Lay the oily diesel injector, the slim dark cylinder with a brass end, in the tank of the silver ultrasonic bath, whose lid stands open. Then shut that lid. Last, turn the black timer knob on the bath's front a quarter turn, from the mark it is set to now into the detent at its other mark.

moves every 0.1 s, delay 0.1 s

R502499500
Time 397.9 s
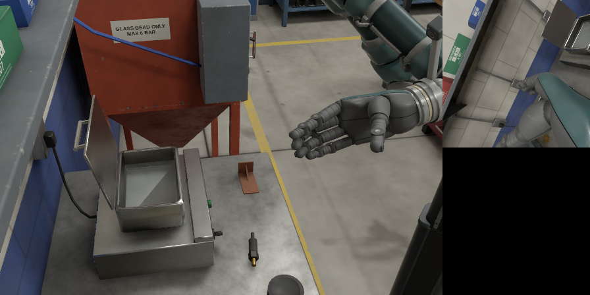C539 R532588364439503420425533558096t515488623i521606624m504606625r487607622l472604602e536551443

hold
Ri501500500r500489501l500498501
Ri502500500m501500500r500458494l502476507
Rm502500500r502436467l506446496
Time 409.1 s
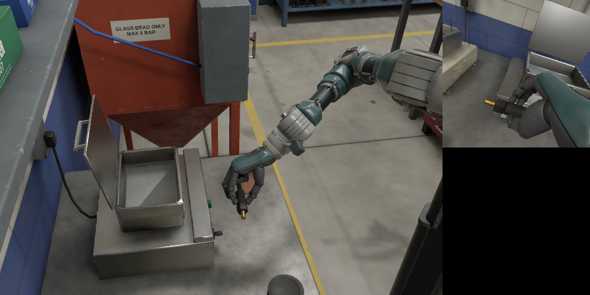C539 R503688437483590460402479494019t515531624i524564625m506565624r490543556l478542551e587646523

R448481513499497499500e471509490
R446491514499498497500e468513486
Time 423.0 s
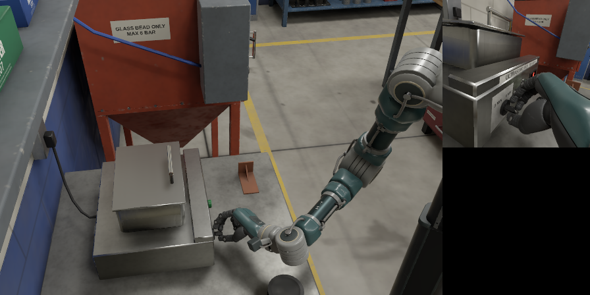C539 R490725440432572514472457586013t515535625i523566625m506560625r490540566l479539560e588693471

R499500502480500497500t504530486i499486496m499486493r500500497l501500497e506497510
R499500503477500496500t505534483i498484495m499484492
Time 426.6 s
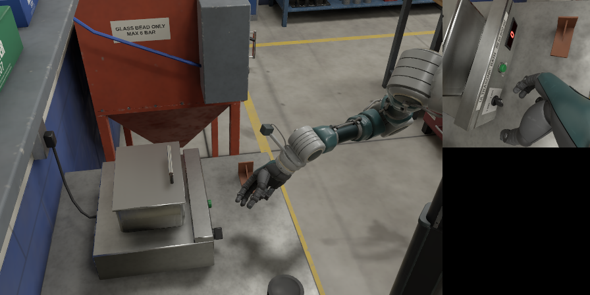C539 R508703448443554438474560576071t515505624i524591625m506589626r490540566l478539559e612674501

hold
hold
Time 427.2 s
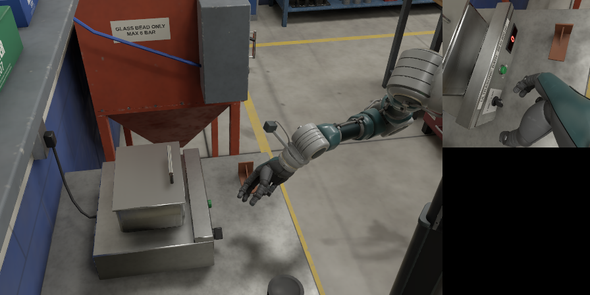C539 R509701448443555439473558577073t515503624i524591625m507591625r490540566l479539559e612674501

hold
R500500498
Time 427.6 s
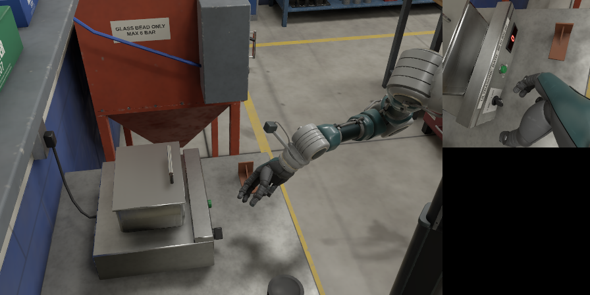C539 R509701447443555439474558577073t515503624i524591625m507591625r490540566l479539559e612675501

hold
hold
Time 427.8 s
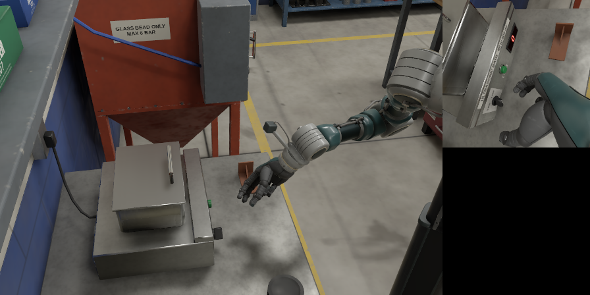C539 R509701447443555439473558577073t515503624i524591625m507591625r490540566l479539559e612675501

hold
hold
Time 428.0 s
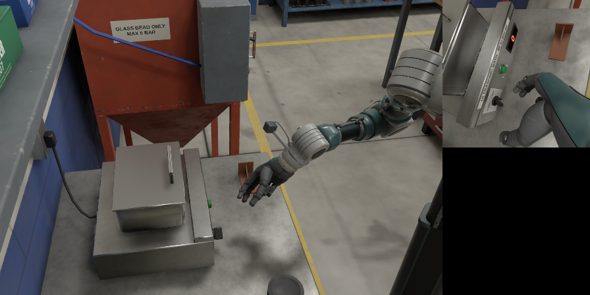C539 R509701447443555439473558577073t515503624i524591625m507591625r490540566l479539559e612675501

hold
hold
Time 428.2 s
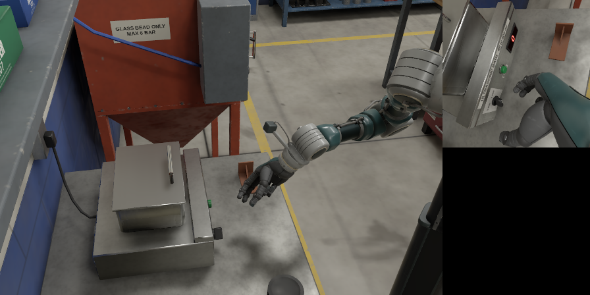C539 R509701447443555439473558577073t515503624i524591625m507591625r490540566l479539559e612675501

hold
hold
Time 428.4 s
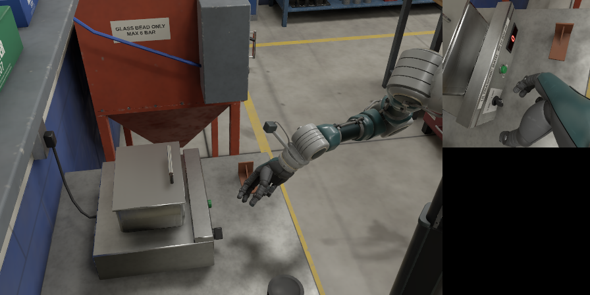C539 R509701447443555439473558577073t515503624i524591625m507591625r490540566l479539559e612675501

hold
hold
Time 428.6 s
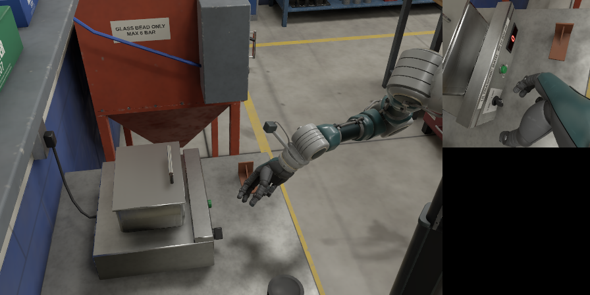C539 R509701447443555439473558577073t515503624i524591625m507591625r490540566l479539559e612675501

hold
hold
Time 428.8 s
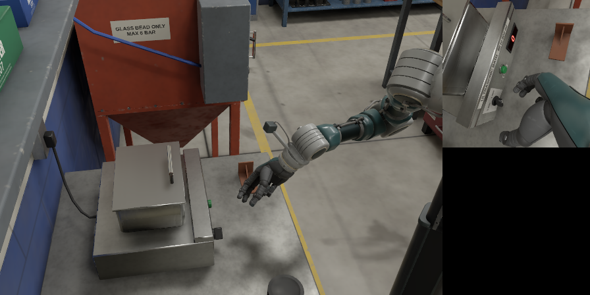C539 R509701447443555439473558577073t515503624i524591625m507591625r490540566l479539559e612675501

done
